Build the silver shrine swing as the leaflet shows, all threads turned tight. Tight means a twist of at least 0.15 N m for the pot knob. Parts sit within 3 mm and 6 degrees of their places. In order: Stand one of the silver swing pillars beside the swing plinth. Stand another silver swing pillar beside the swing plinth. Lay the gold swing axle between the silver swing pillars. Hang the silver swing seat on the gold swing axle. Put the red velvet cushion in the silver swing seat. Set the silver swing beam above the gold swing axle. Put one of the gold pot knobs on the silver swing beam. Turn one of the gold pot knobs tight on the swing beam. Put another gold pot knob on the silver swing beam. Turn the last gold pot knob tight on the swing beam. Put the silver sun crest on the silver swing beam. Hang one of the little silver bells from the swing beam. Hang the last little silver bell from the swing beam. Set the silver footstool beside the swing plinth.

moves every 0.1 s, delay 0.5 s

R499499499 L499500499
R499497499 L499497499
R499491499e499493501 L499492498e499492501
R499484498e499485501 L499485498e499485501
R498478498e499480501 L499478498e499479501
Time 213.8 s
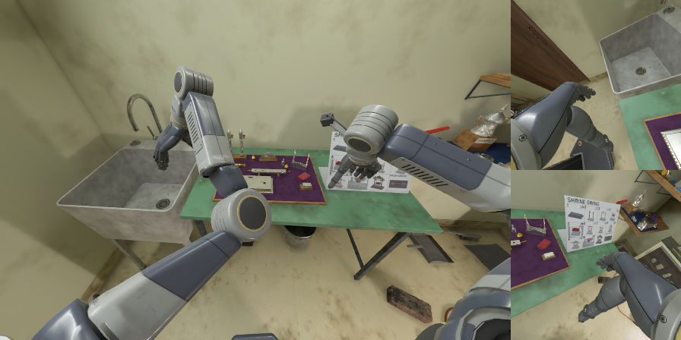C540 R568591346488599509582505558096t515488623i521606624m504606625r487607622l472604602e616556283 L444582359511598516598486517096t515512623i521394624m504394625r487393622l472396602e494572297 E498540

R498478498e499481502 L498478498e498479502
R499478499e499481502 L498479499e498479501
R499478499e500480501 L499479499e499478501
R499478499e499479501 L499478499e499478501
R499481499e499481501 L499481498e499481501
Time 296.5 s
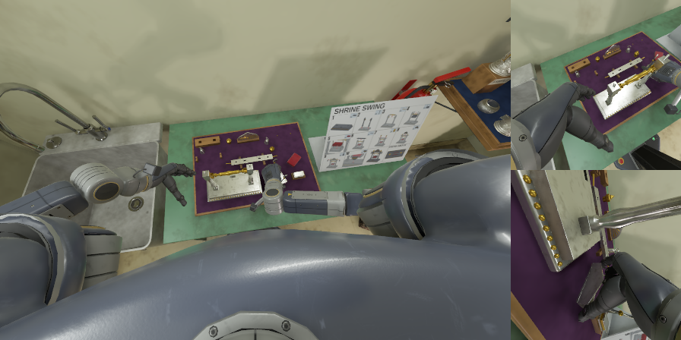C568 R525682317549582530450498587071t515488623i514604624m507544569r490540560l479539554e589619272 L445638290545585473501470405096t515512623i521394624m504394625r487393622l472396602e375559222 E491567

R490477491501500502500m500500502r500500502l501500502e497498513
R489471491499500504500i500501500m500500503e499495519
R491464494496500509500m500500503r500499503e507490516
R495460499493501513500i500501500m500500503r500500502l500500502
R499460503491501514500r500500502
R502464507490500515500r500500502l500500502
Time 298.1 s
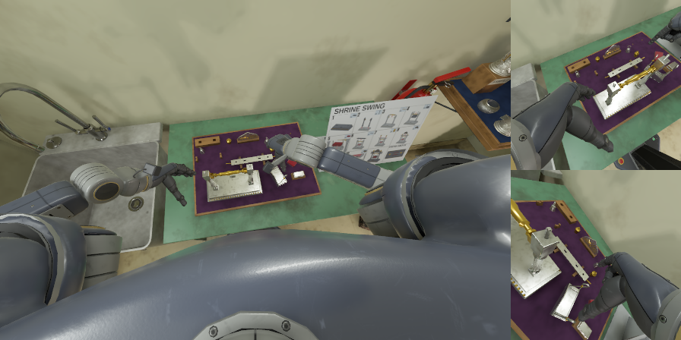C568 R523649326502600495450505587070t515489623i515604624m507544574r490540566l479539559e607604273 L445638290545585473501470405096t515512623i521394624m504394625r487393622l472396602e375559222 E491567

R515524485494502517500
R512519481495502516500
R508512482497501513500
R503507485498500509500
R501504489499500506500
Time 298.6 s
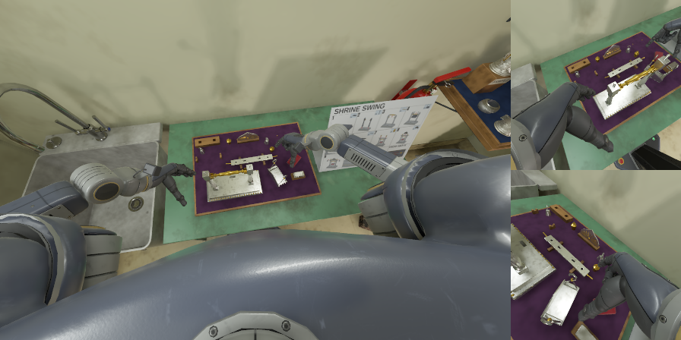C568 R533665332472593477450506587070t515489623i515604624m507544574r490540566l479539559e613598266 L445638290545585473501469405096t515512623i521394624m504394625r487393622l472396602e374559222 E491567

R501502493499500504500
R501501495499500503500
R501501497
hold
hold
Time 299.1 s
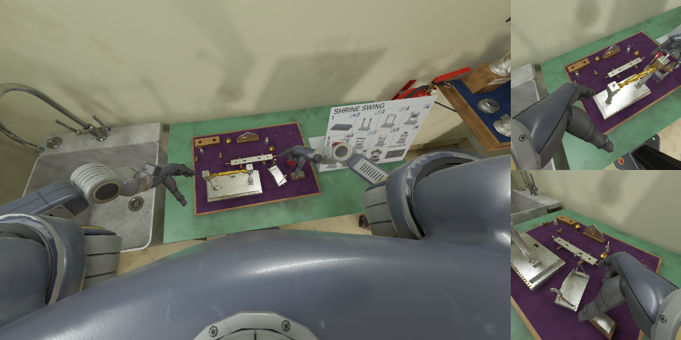C568 R537671324452583473452501588070t515489623i515604624m507544574r490540566l479539559e611603253 L445638290545585473501470405096t515512623i521394624m504394625r487393622l472396602e374559222 E491567

hold
R497504497
R494509495
R492512494
R491513494
R491514494
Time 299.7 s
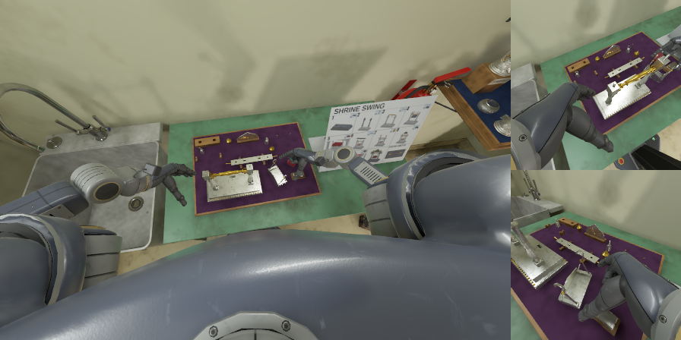C568 R537672323450582472452500588070t515489623i515604624m507544574r490540566l479539559e610604251 L445638290545585473501470405096t515512623i521394624m504394625r487393622l472396602e374559222 E491567

R492512495500499500500
R493509496
R496507496
R498504497
R499502498
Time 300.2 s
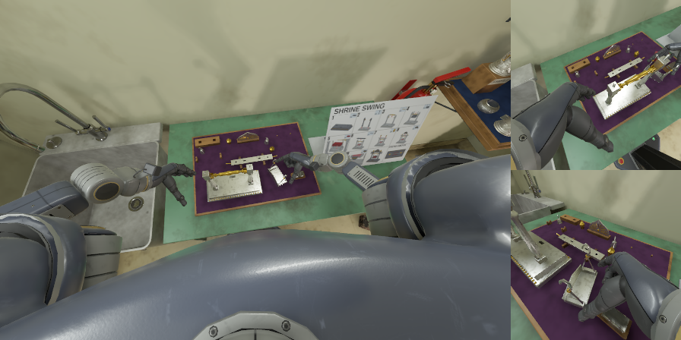C568 R533679320450582472452500588070t515489623i515604624m507544574r490540566l479539559e606607250 L445638290545585473501470405096t515512623i521394624m504394625r487393622l472396602e374559222 E491567

R499501499
hold
hold
hold
Rt500504501i500491501
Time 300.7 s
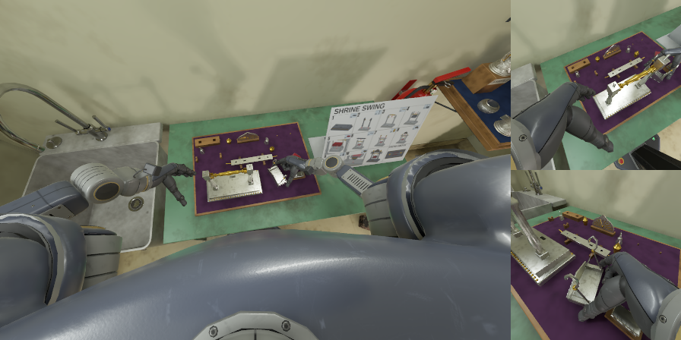C568 R530682319450582472451500587070t515489623i515604624m507544574r490540566l479539559e605609250 L445638290545585473501470405096t515512623i521394624m504394625r487393622l472396602e374559222 E491567

hold
Rt500507501i500492501
Rt499506501i500495501
Rt500518503i501484502m500500498r500500498l500501499
Rt500528503i501471501m500500497r500500497l501500497
Rt502532502i502467500
Ri502466500m500500497r500500497l501501497
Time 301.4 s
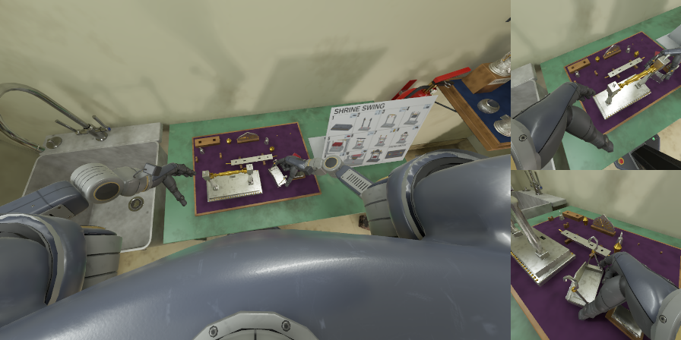C568 R530682319450582472451500587064t515491624i515598625m507544574r490540566l479539559e604610250 L445638290545585473501470405096t515512623i521394624m504394625r487393622l472396602e374559222 E491567

R500496499t501531501m500500497r500500497l501501498
R500488500i502467500m500500497l500500498
R497480505501496501500m500500497r500500497l500500498e509492511
R493475513501491501500
R488473518501487500500m500500497r499501497l500501498
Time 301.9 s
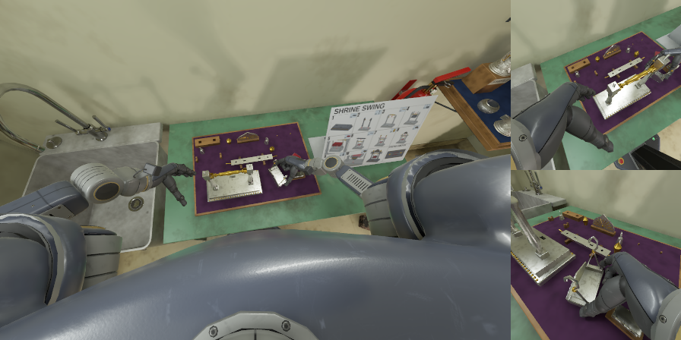C568 R530682319450582472451500587060t515495625i515597625m507544571r491540563l479539557e604610250 L445638290545585473501470405096t515512623i521394624m504394625r487393622l472396602e374559222 E491567

R484472520501484500500
R480472519501483501500t502530501m500500497l500501498
R478474516502482501500
R477478512502482500500m500501498r500501499l500501499
R475481509501483500500e487490544
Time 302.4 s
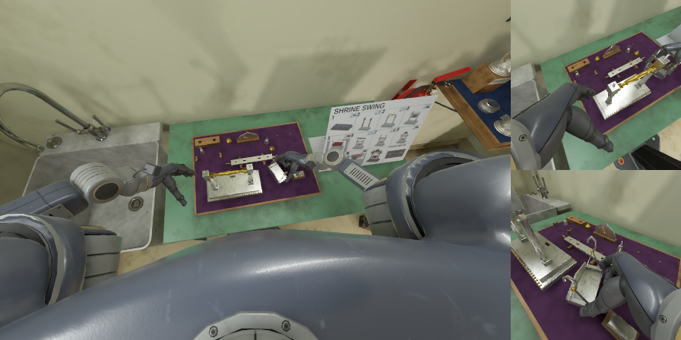C568 R528673323453582468443499582060t515496625i516597625m507544567r491540559l479540554e608606260 L445638290545585473501470405096t515512623i521394624m504394625r487393622l472396602e374559223 E491567

R473484507500483500500e483490543
R472487504500483500500r500501499e479492540
R471490501501483500500e476493537
R470493498501483500500e472493535
R469496495500482500500e468494532
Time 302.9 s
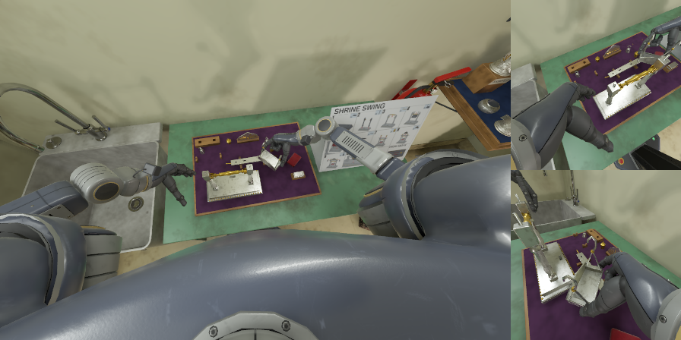C568 R516659332466583456419498558060t515496625i516597625m507544563r490541557l478541551e603602284 L445638290545585473501470405096t515512623i521394624m504394625r487393622l472396602e375559222 E491567

R468499492500482500500e464495530
R466502489500483499500
R465505487499483499500
R465507485499483500500
R465509483499484500500
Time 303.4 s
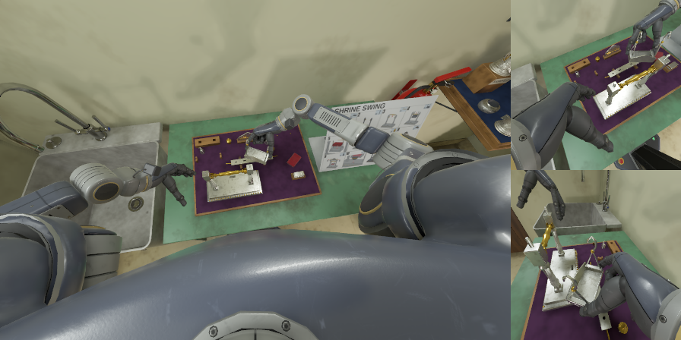C568 R501654332483583447404498528060t515496625i516597625m507545563r490542556l478542551e589598305 L445638289545585473501470405096t515512623i521394624m504394625r487393622l472396602e375559222 E491567

R472509481499487499500t503530501i501467499r500501499e461497510
R483506480500492499500
R494503482501496500500
R500500485
R503499490
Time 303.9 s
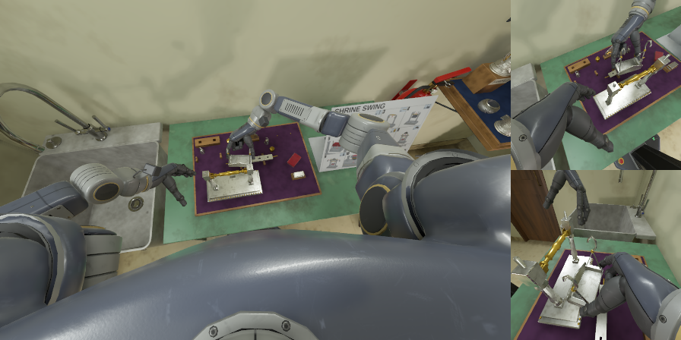C568 R482657326503582443400499494060t515496625i516597625m507545563r490542556l478542551e565597316 L446638289545585473501470405096t515512623i521394624m504394625r487393622l472396602e375559222 E491567

R503499494
R501499496499500500500
hold
Rt500531502
hold
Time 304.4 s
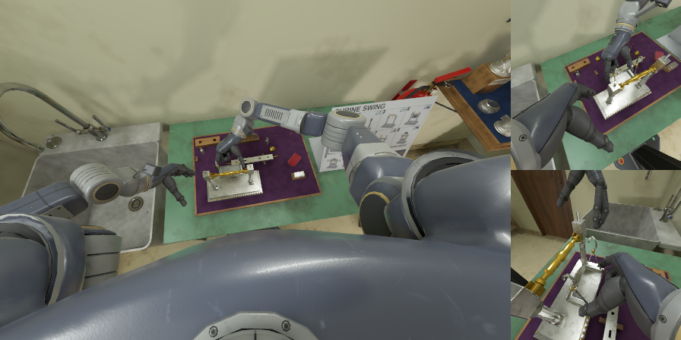C568 R476659317510582444401500483060t517495625i515596625m507545563r490543556l478542551e561597316 L446638289545585473501470405096t515512623i521394624m504394625r487393622l472396602e375559222 E491567

hold
hold
R502500499
hold
hold
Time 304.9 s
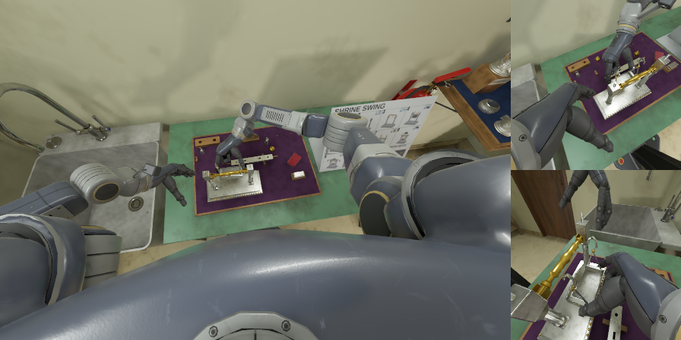C568 R476659316510582443401500483061t517495625i515596625m507545563r490543556l478542551e561598316 L446638289545585473501470405096t515512623i521394624m504394625r487393622l472396602e375559222 E491567

hold
R501499498499499500500
R501500497498498500500
R502500493498498500500
R502499488
R503499486t500531501
R504499486
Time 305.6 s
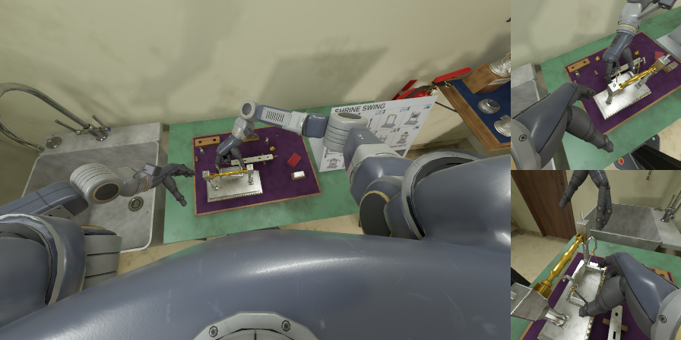C568 R476659315510582443401500483061t516495625i515596625m507545563r490543556l478542551e561598316 L446638289545585473501470405096t515512623i521394624m504394625r487393622l472396602e375559222 E491567

R504500489
R502501491e504500499
R502502494e502499500
R501503497
hold
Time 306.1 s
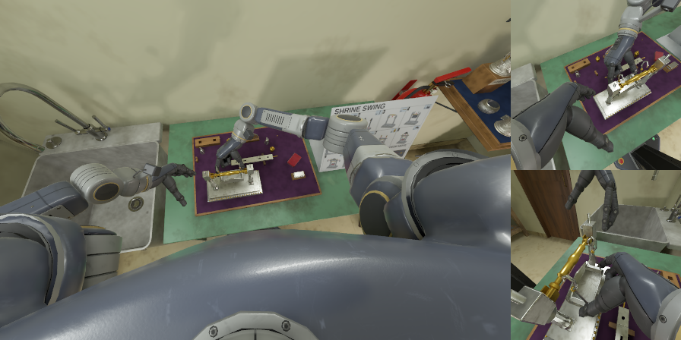C568 R477659310511580442402500481061t516495625i515596625m507545563r490543556l478542551e563600314 L446638289545585473501470405096t515512623i521394624m504394625r487393622l472396602e375559222 E491567

R501500499
hold
hold
R501501499
R500502499500501500500
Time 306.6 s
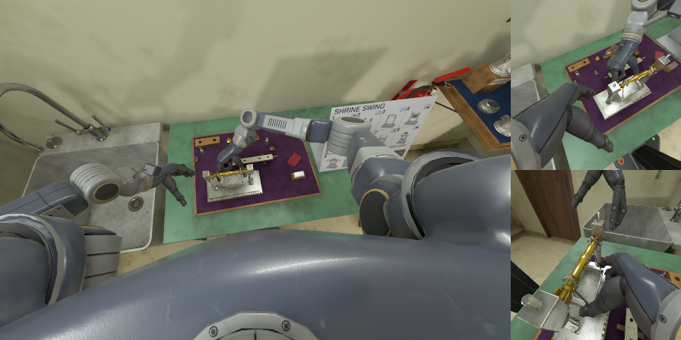C568 R477661307511580442402500481060t515495625i515596625m507545563r490543556l478542551e564600314 L446638289545585473501470405096t515512623i521394624m504394625r487393622l472396602e375559222 E491567

R500503499
R500503499500501501500
R501503499
R501502500500500500500
hold
R501500499
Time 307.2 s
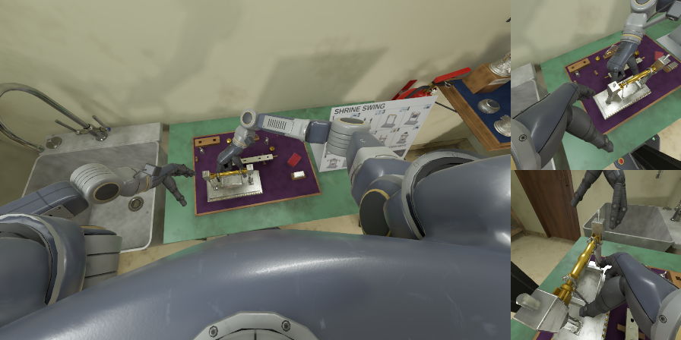C568 R477662307511580441402500481060t515495625i515596625m507545563r490543556l478542551e564601313 L446638289545585473501470405096t515512623i521394624m504394625r487393622l472396602e375559222 E491567

hold
hold
Rt500515502i501483502
Rt499500500i500499500
Rt500499500i500502500
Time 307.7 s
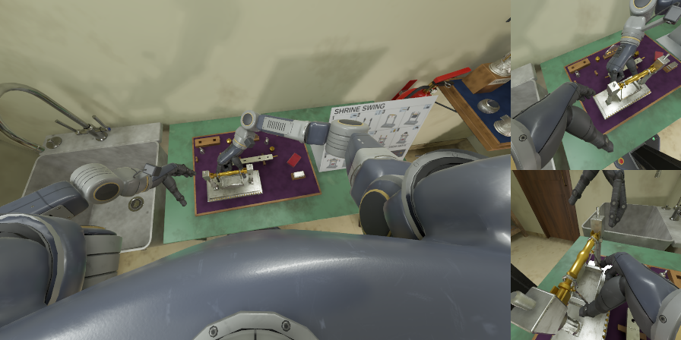C568 R477663307510580441402499482061t516495625i515596625m507545563r490543556l478542551e563601313 L446638290545585473501470405096t515512623i521394624m504394625r487393622l472396602e375559222 E491567

Rt500498500i500502500
Rt500497499i500503500
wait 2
Rt500500501i500502500m500499503r500499502l500499501
Rt499501501m500499506r500498506l500500503
Rr500499504l500499503
Rm500500506r500499503
Rt499502500i500499500r500500502l500499502
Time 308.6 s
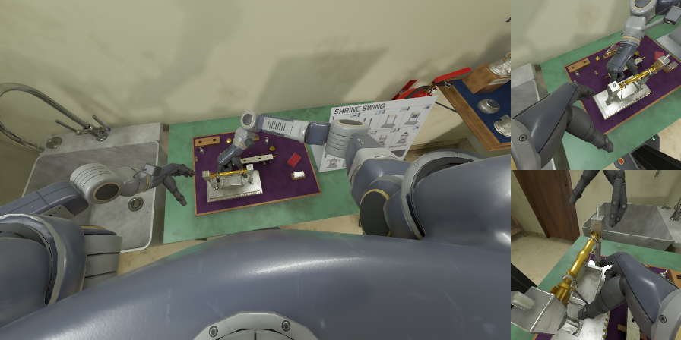C568 R477663307511580441402500482068t516490623i515601625m507545563r490543556l478542551e563601313 L446638290545585473501470405096t515512623i521394624m504394625r487393622l472396602e375559222 E491567

Rm500500505r500499506l501498505
Rt500506502i500495502m500500502r500499504
Rt500507502i500493502m500500498r499500500l501500500
Rt500508502i500492502r500500497
Rt500506501i500495501m500500497
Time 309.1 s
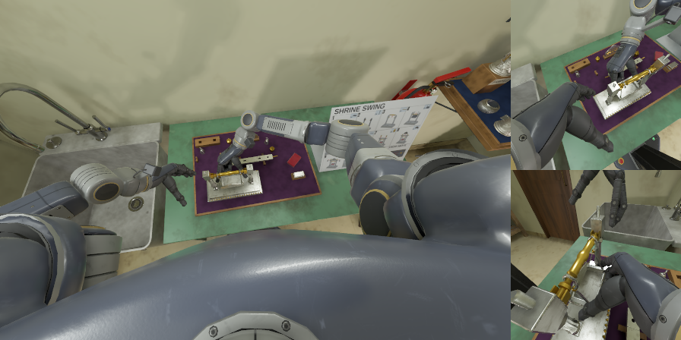C568 R477663307510580441402499482068t516490624i515603625m507544570r490541560l478541554e563601313 L446638289545585473501470405096t515512623i521394624m504394625r487393622l472396602e375559222 E491567

Rt500505501i500496501m500500498r500501498
Ri499497501m500500499r500501500
Rt499503501 Lm500501500
Rm500500501r500500501l500500501 Li498500500m500515500r500508501l500502501
Ri500496501 Li496500500m500547485r500538496l502520507
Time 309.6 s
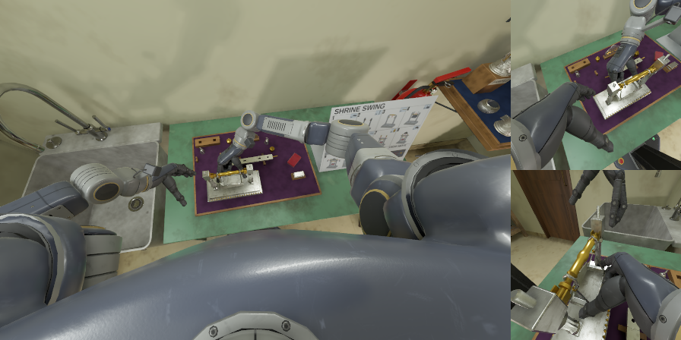C568 R477663307510580441402499482064t515493624i515600625m507544570r490540562l479540556e563601313 L446638290545585473501470405096t515512623i521394624m504394625r487393622l472396602e375559222 E491567

Li495500500m501556465r502563471l505552498
Li496500500m502544453r502555450l507563471
Lm502519463r502530454l505544452
Lr501507474l503516461
Lm501501493r501501493l500499482
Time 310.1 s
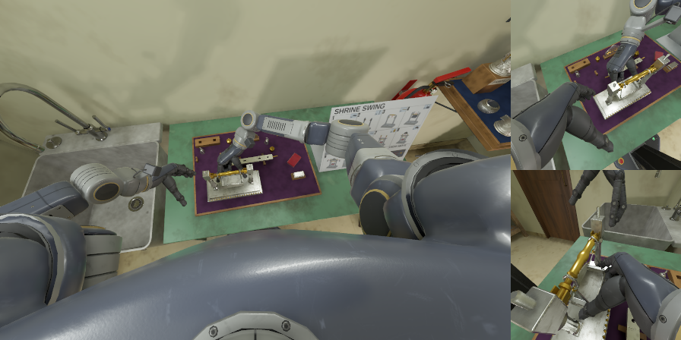C568 R477663307510580441402499482066t515491624i515601625m507544570r490541562l479540556e563601313 L446638290545585473501470405094t515512623i519394624m504412624r487405623l472400605e375559222 E491567

Lm500501498r501500498l500499496
R501497502 Lt500492501i500510501r500499495l500499497
R500491506t500506501i500498500m500500501r500500501 Lt500489502i500510502
R498485512499501500500 Lt500496501
R496481517499503499500i500499500 Lt500493501i500510501m500500499r500500498l500500498
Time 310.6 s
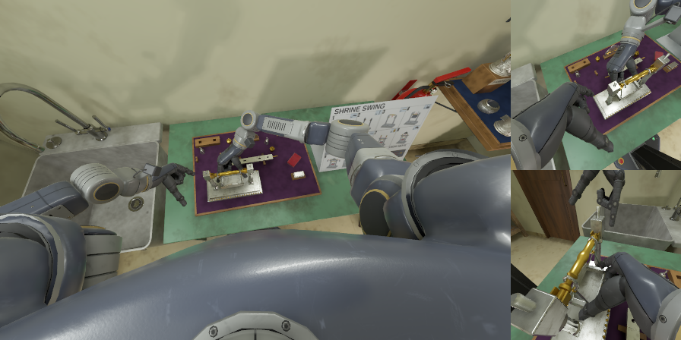C568 R477663307510580441402499482067t515491624i515601625m507544570r490541562l478540557e564601313 L446638290545585473501470405072t515512623i515395624m506456575r490461571l479462563e375559222 E491567

R495483521498507497500l501500501 Lt500498500i500503500m500500499r500500499l501500500
R495489522497511494500t500502500m500500501e494488509 Lt500491501i500508501m500500498r500500498l500500499
R498493521497514492500t500496499i500508498m500500503r500500502l500499503 Lt500500499i500495499m500500501r500500501l500500501
R505493518498515492500l500500502 Lm500500501r500500501
R512493514498516492500 L501501503500501500500
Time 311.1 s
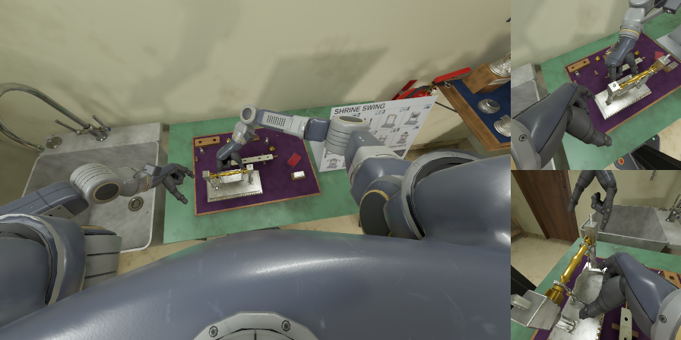C568 R476657313510580440401500484061t515494624i515596627m507544571r490541563l478540557e562598315 L446638290545585473501470405058t515505625i515406626m506457574r490460566l479461560e375559222 E491567

R517493509499516491500t500498500r500499501l500500501 L501503510501502500500
R521493505500515491500 L502506520502504500500
R524493502501515491500e530487498 L502509531502506500500
R526494499501515491500e533484496 L505512539503508499500
R527494496501515491500 L509515545503511499500
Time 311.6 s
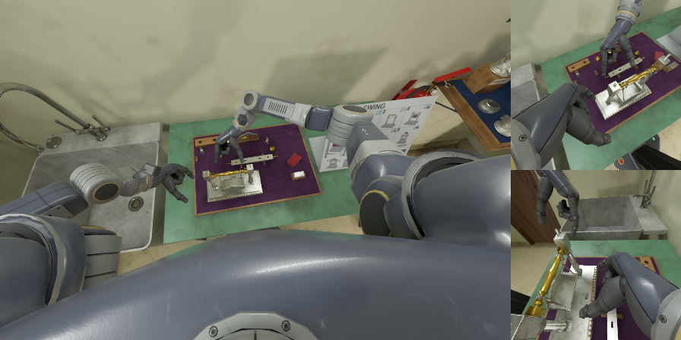C568 R476652323504575435401514510065t515492624i515602625m507544574r490541565l479539559e565593318 L446638290545585473501469405055t515501624i515405625m506457574r490460566l478461560e375559223 E491567

R528494492502516492500 L516516545503512499500
R528495489502516492500 L525515542503512498500
R528495487502516493500 L533514535503512497500e517524548
R527496485503516493500e528479488 L540514528503512496500e521523545
R525497483504516493500 L546513522503511496500e524524540
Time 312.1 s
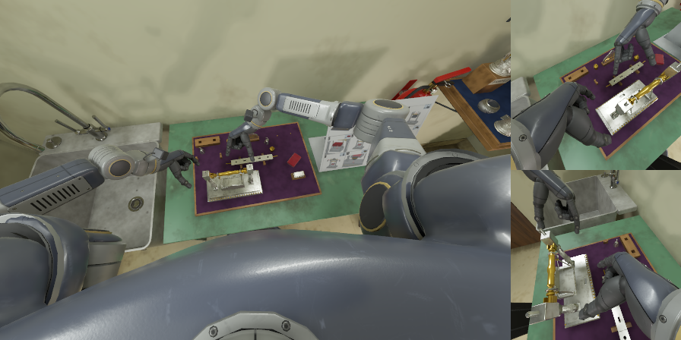C568 R489649324498576435412530538067t515491624i515602625m507544574r490540566l478539560e582586316 L447644308542586470487473404056t515501624i515405625m506457574r490460566l478461560e374566242 E491567

R522498482504516494500 L548512516502510496500e527523537
R519499480503517495500 L549512511501508495500e528521533
R516499479503517495500 L550511509502507495500e530521529
R513500477503517496500 L551511508502507495500e532520526
R510502476503517497500 L550511507502506495500e534519524
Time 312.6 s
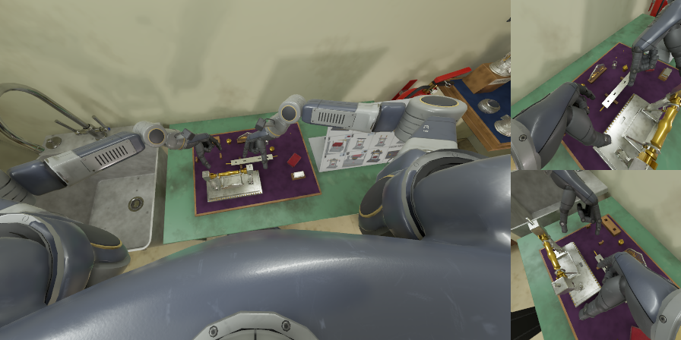C568 R503647318490581442433538564067t515491624i515602625m507544574r490540566l478539560e599576308 L466653327539585465464479409056t515501624i515405625m506457574r490460566l478461560e384580268 E491567

R506503476504517497500 L550511507502505495500e535519521
R502503475504517498500 L550512507502504496500e538519519
R498503475503518499500 L549512509503504496500e541518516
R494505475503518499500 L548513511503504495500e544518513
R490506474503518500500 L546514512503503495500e546517510
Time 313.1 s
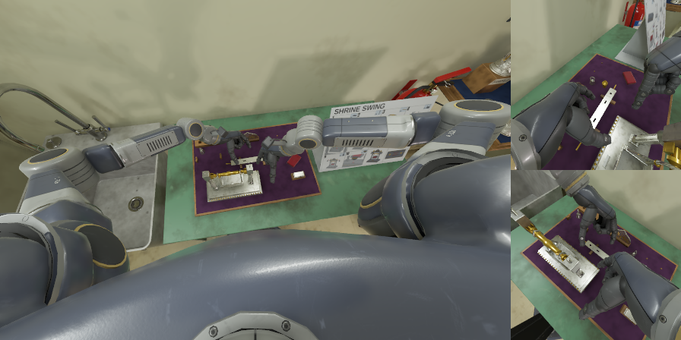C568 R511648306479585452461537584067t515491624i515602625m507544574r490540566l478539560e609575299 L494660333542582460449485416056t515501624i515405625m506457574r490460566l478461560e401591284 E491567

R486506474503518501500 L543514512503502496500e547515507
R482507474502517502500 L537512512503502496500e543511505
R479508474502517502500e468539491 L528510510503502497500
R476508475502517502500e460532505 L519506508503501498500
R473508476501516503500e456527509 L512503505
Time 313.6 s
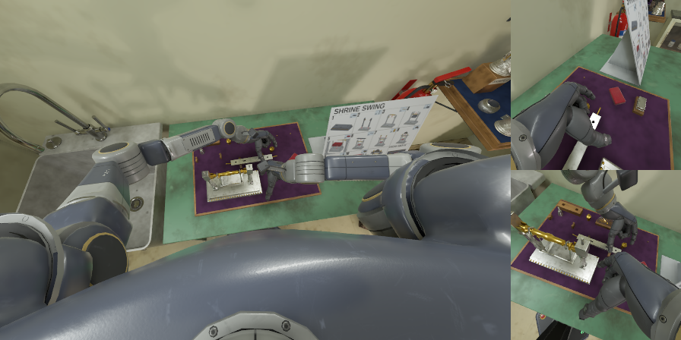C568 R509650293466588467492532594067t515491624i515602625m507544574r490540566l478539560e607595286 L521667339545580460441493420056t515501624i515405625m506457574r490460566l478461560e424600293 E491567

R475507479500514503500e460524502 L506502503501499499500
R480506483500511502500e467519497 L503501502
R485504487500508502500e476513497 L502500500501500499500
R490503491500505502500e485508498
R494502495500503501500e491504499 L501500499500500500500
